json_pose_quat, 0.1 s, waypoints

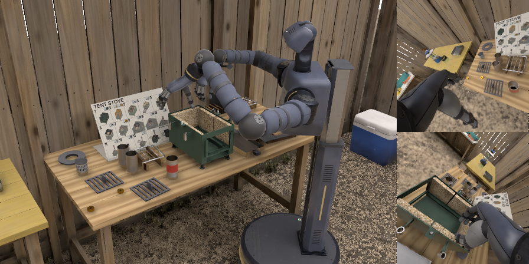R 474 -232 1000, -4 -1 -100, 73 68 -4, 30, tips 15 25 125, 21 69 126, 4 69 126, -13 69 122, -28 72 110. L 566 274 1174, 0 0 -100, -100 0 0, 96, tips 15 12 123, 21 -106 124, 4 -106 125, -13 -107 122, -28 -104 102. Base. Camera 383 1766 1836, 6 -89 -46, -100 -7 1
{"right": {"position": [0.474, -0.232, 1.000], "rotation": [0.017, -0.402, -0.916, 0.012], "gripper": 0.030, "thumb": [0.015, 0.025, 0.125], "index": [0.021, 0.069, 0.126], "middle": [0.004, 0.069, 0.126], "ring": [-0.013, 0.069, 0.122], "little": [-0.028, 0.072, 0.110]}, "left": {"position": [0.566, 0.274, 1.174], "rotation": [0.001, 0.707, -0.707, 0.000], "gripper": 0.096, "thumb": [0.015, 0.012, 0.123], "index": [0.021, -0.106, 0.124], "middle": [0.004, -0.106, 0.125], "ring": [-0.013, -0.107, 0.122], "little": [-0.028, -0.104, 0.102]}, "base": [0.000, 0.000, 0.000]}

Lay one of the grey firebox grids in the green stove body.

{"right": {"position": [0.474, -0.232, 1.004], "rotation": [0.023, -0.405, -0.914, 0.013], "gripper": 0.029, "thumb": [0.015, 0.024, 0.125], "index": [0.021, 0.068, 0.126]}, "left": {"position": [0.566, 0.273, 1.174]}, "base": [0.000, 0.000, -0.001]}
